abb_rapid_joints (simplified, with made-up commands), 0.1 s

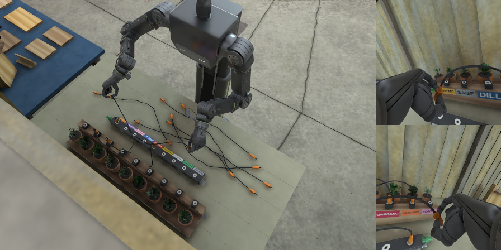R joints 2 51 -19 132 6 -73 89, 480 -260 190, 41 26 -87, 78 -59 19, 2, tips 14 30 90, 18 50 92, 6 38 53, -9 36 47, -18 35 43. L joints -7 12 -5 134 -15 -70 58, 478 234 190, 51 -17 -84, -71 -64 -30, 4, tips 14 -27 91, 15 -49 91, 5 -38 53, -9 -36 47, -18 -35 43. Torso joints 823. Base. Camera 900 537 1314, -40 -30 -87, -59 81 0
T_ROB_R: MoveAbsJ [2.1,50.8,-19.3,132.4,6.1,-72.8,89.1], v10, fine, tool0;
T_ROB_R: g_MoveTo 1.5;
T_ROB_R: Set_thumb [14.5,29.6,89.9];
T_ROB_R: Set_index [18.2,49.7,91.5];
T_ROB_R: Set_middle [5.5,37.8,52.6];
T_ROB_R: Set_ring [-8.5,35.6,47.3];
T_ROB_R: Set_little [-18.3,35.3,42.9];
T_ROB_L: MoveAbsJ [-7.0,12.1,-5.3,133.7,-14.9,-70.4,57.8], v10, fine, tool0;
T_ROB_L: g_MoveTo 3.7;
T_ROB_L: Set_thumb [14.2,-27.4,90.8];
T_ROB_L: Set_index [15.5,-49.2,90.8];
T_ROB_L: Set_middle [5.4,-38.2,52.6];
T_ROB_L: Set_ring [-8.6,-35.8,46.8];
T_ROB_L: Set_little [-18.3,-35.0,43.0];
Set_torso [823.0];
Set_base [0.0,0.0,0.0];

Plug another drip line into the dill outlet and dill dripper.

T_ROB_R: MoveAbsJ [5.1,47.1,-20.5,131.4,5.0,-74.1,90.1], v150, fine, tool0;
T_ROB_R: g_MoveTo 0.0;
T_ROB_R: Set_thumb [16.5,40.6,83.9];
T_ROB_R: Set_index [17.2,37.8,84.9];
T_ROB_R: Set_middle [5.6,37.8,52.5];
T_ROB_R: Set_ring [-8.7,35.8,47.2];
T_ROB_R: Set_little [-18.0,35.3,42.9];
T_ROB_L: MoveAbsJ [-5.2,13.3,-4.5,132.7,-13.9,-70.3,61.5], v100, fine, tool0;
T_ROB_L: g_MoveTo 0.0;
T_ROB_L: Set_thumb [15.0,-34.0,88.2];
T_ROB_L: Set_index [16.5,-44.3,88.9];
T_ROB_L: Set_middle [5.5,-37.4,53.2];
T_ROB_L: Set_ring [-8.7,-36.0,46.5];
T_ROB_L: Set_little [-17.7,-34.3,43.1];
